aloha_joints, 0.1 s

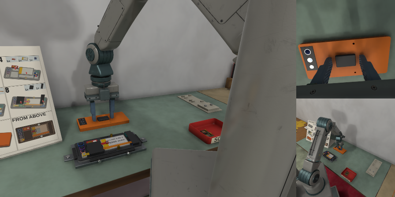R joints -44 42 6 98 -7 40 26, 412 400 25, 0 -1 -100, 48 -87 1, 54. Torso joints 481. Base. Camera -197 232 325, 94 1 -34, 3 -100 5
[-0.772, 0.733, 0.110, 1.718, -0.130, 0.706, 0.449, 0.49, 0.481, 0.000, 0.000, 0.000]

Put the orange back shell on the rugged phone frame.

[-0.774, 0.734, 0.108, 1.717, -0.128, 0.707, 0.456, 0.28, 0.481, 0.000, 0.000, 0.000]
